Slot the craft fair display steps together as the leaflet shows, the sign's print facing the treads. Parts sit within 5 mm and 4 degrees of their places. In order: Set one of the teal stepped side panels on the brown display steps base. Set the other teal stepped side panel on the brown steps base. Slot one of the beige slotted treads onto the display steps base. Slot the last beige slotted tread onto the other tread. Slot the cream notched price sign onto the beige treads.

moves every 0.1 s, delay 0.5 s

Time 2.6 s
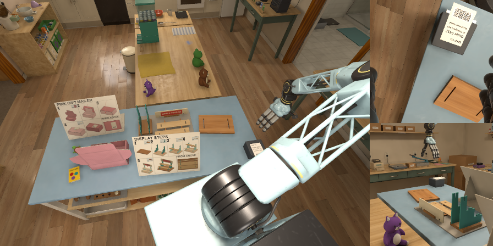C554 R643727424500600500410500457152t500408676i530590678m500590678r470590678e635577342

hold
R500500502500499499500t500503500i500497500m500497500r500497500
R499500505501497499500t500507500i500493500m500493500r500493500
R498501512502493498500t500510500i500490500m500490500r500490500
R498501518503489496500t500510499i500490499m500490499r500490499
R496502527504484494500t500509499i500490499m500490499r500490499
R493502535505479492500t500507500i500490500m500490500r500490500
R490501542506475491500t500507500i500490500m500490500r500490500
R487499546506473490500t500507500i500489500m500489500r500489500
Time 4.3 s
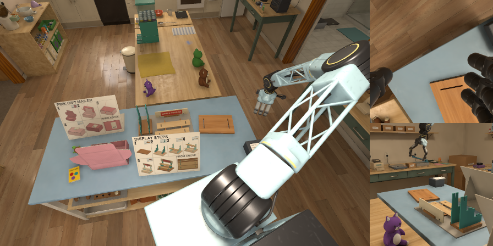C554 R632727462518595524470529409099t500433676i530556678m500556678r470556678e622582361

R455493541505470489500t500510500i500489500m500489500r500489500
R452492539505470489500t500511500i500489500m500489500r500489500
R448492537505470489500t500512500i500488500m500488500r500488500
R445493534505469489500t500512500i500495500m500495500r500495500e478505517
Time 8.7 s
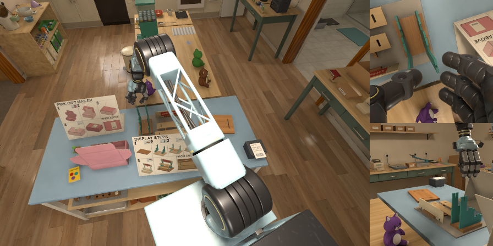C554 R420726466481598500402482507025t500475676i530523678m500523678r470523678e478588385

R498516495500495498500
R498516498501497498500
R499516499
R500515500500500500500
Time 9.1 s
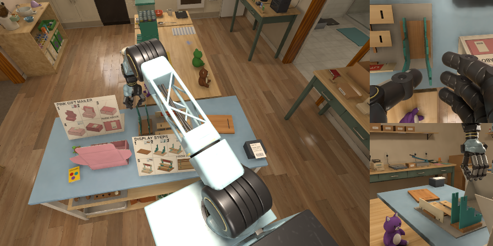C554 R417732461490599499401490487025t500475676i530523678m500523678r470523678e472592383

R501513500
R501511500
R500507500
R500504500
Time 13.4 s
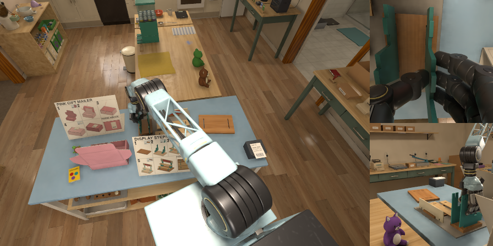C554 R414769464492600499402492484000t500487675i530510678m500510678r470510678e469629386

R511448500e507454494
R520452499
R535465498499501500500
R547480497499502500500
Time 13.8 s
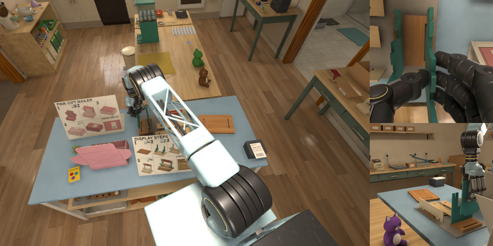C554 R414749464491600499402491484000t500487675i530510678m500510678r470510678e469609385

R553495497
R553504496499501500500
R553509496499502499500
R553509496
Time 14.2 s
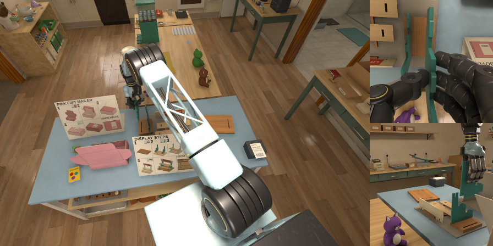C554 R421727464491600500402491484000t500487675i530510678m500510678r470510678e475588383

R554510496499502500500
R554510496e526492507
R554510496500502500500e526494507
R552510496
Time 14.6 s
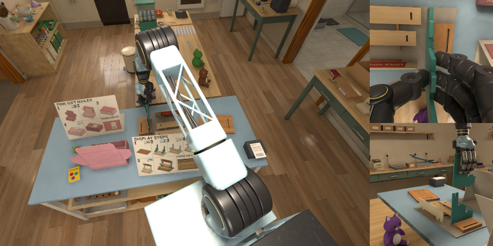C554 R446727462491600499401491487000t500487675i530510678m500510678r470510678e487578386

R553510496500502500500
R553510496499502500500
R553510496
R553510496500502499500
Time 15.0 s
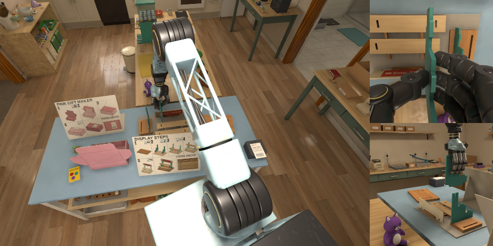C554 R469731461491600499401491490000t500487675i530510678m500510678r470510678e499575389

R553510496
R553510495500502500500
R553510496
R553510496500502500500e534504505
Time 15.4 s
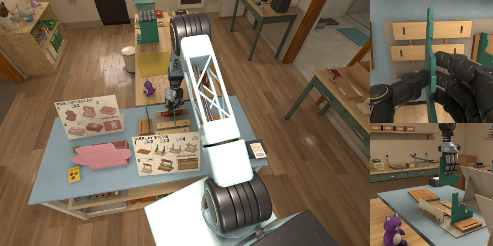C554 R492736459491600499401491492000t500487675i530510678m500510678r470510678e513574393

R553510496e533505504
R553510496500502500500e535506503
R553511495e536508502
R553511496500501500500e536509501
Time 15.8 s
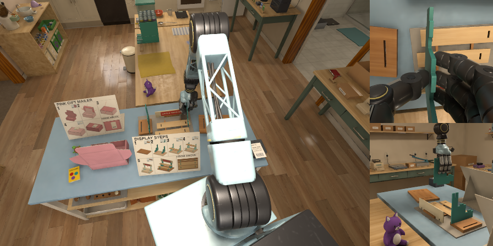C554 R513740457492600500400492495000t500487675i530510678m500510678r470510678e529574395

R552512498500502500500
R551514500
R549517502500501500500
R546520504500501500500
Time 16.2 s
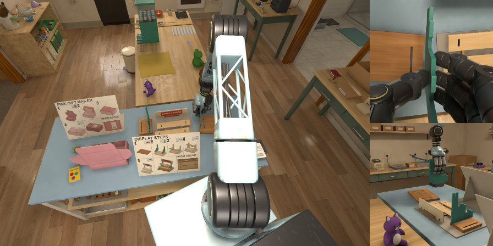C554 R536745456491600500400491498000t500487675i530510678m500510678r470510678e544577396

R541521507
R537522509
R533522510
R530522510
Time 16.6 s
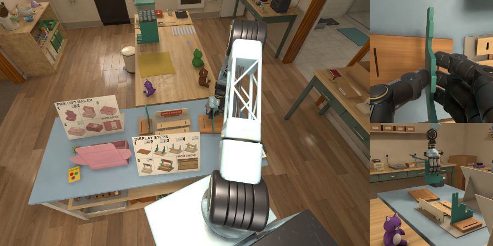C554 R559751456491600500400491500000t500487675i530510678m500510678r470510678e560584397

R522518509e508524503
R514512506e503515502
R506505504501501499500
hold
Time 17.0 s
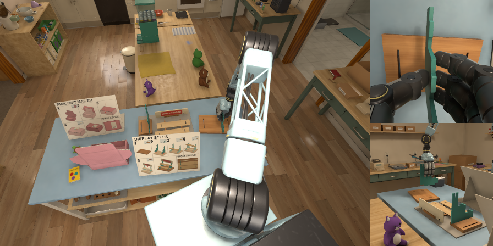C554 R578761459491600500400491500000t500487675i530510678m500510678r470510678e571596398

hold
hold
hold
R504502507499500501500
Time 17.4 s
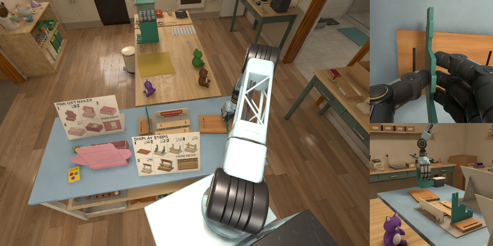C554 R585767462491600500400491501000t500487675i530510678m500510678r470510678e574604398

R508504515498500501500
R512506522497500502500
R514506524497501502500
R513506521497501501500
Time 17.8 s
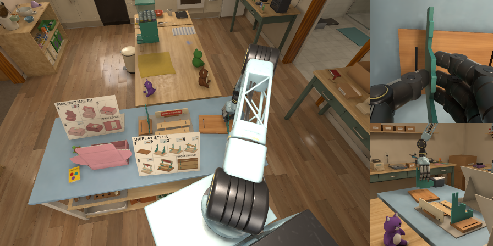C554 R585767463492600500400492501000t500487675i530510678m500510678r470510678e574603399

R509506515498500501500
R504507509
R502507504
R500507501
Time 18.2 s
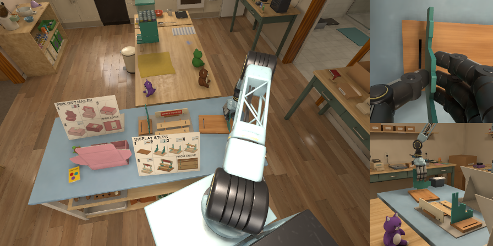C554 R590769471489599496401489502000t500487675i530510678m500510678r470510678e576615399

R500505502
R500504502501500500500
R500502501502500500500
R500501499503501500500
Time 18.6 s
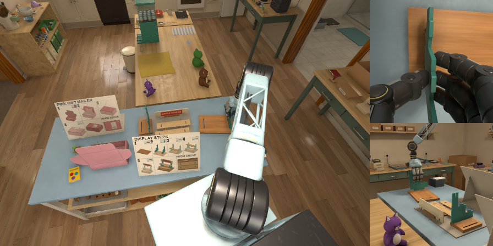C554 R592773475488599494401488502000t500487675i530510678m500510678r470510678e576624400

R500501497503501500500
R500502497504500500500
R499503497504499500500
R499505498
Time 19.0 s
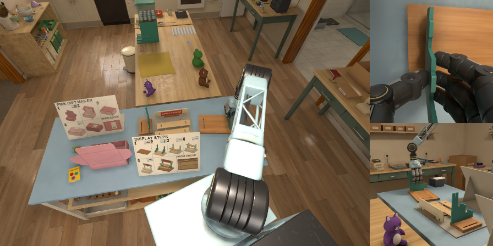C554 R592774476488599496401488502000t500487675i530510678m500510678r470510678e577626399

R499507499501500500500
hold
R500501500
hold
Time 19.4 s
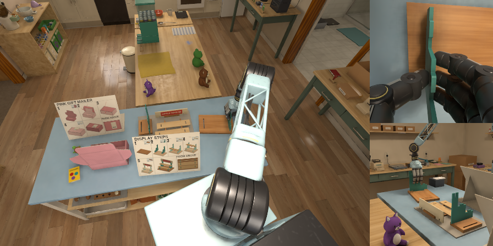C554 R592775475488599500401488502000t500487675i530510678m500510678r470510678e579622399

hold
Rt500510496i500494498m500494498r500494498
Rt500499500i500499500m500499500r500499500
Ri500501500m500501500r500501500
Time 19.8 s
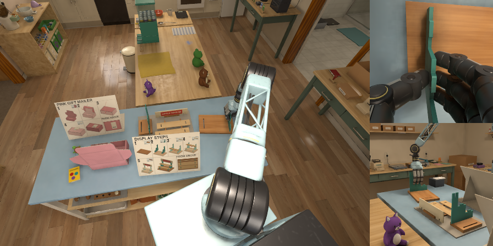C554 R592777475488599501401488502000t500487675i530510678m500510678r470510678e579624399

hold
Rt500500499i500501500m500501500r500501500
Rt500499500i500501500m500501500r500501500
Rt500495500i500505500m500505500r500505500
Rt500493501i500507500m500507500r500507500
Rt500494500
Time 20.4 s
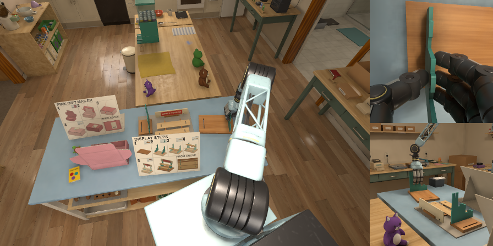C554 R592777475488599501401488502003t500485676i530512678m500512678r470512678e579624399

Rt500498500
hold
hold
hold
hold
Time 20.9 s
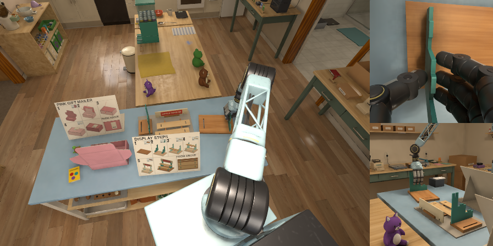C554 R592777475488599501401488502015t500479676i530518678m500518678r470518678e579624399

hold
R500492494t500497500i500503500m500503500r500503500
R500483487t500495500i500505500m500504500r500504500
R500472480i500504500m500504500r500504500
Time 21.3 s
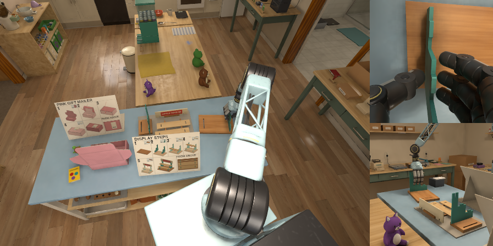C554 R592777475488599501401488502017t500479676i530519678m500519678r470519678e579624399

R498466475
R491463480t500499500
R480465487
R463475494499499500500
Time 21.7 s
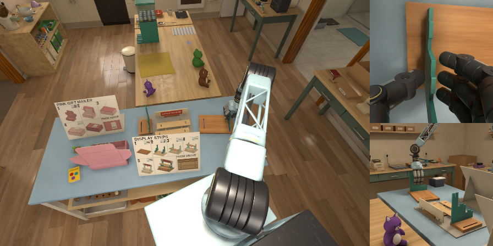C554 R592774472488599502401488501021t500477676i530521678m500521678r470521678e580618398

R450486499499498500500e466480506
R444491500499498500500
R444492500499498499500
R445492500499498499500
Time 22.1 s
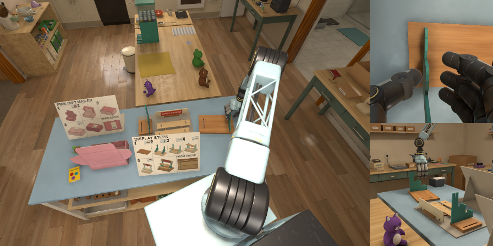C554 R588759464488599502401488502026t500474676i530523678m500523678r470523678e579598396

R444493500499498500500
R444493500500498500500
R444494500500498500500
R444494500499498500500
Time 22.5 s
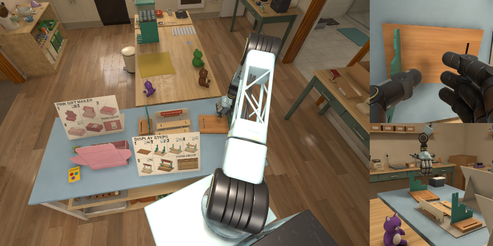C554 R569754463489599502401489499026t500474676i530523678m500524678r470524678e564590398

R445494500499498500500e459495500
R445494500500498500500
R444494500500498500500
R445493500500498499500
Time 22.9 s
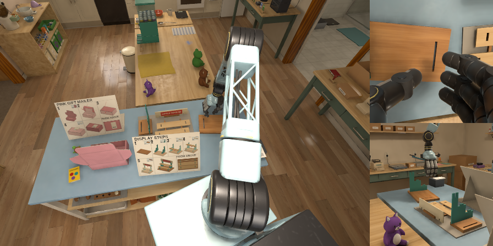C554 R541751463489599501401489496026t500474676i530523678m500524678r470524678e548586399

R445494500500498499500
R444495500500498500500
R444495500500498500500
R445495500500498500500
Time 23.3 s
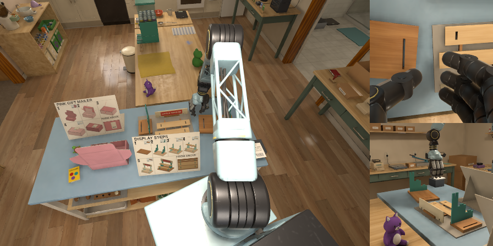C554 R517748463489599500401489493026t500474676i530523678m500524678r470524678e531584399

R445494500500498500500
R444495500e461505491
R444495500500498500500
R444495500501498499500
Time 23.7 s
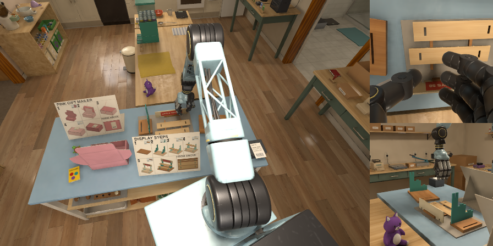C554 R496746463490600499401490491026t500474676i530523678m500524678r470524678e515584397

R446495501501498499500
R449496500
R452498500500499500500
R455498500500498500500
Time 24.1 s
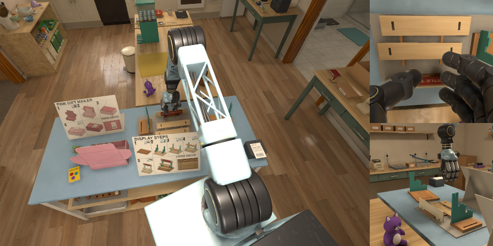C554 R471744463490600499401490488026t500474676i530523678m500524678r470524678e498586394

R459499500
R469501500
R480503500
R491502500
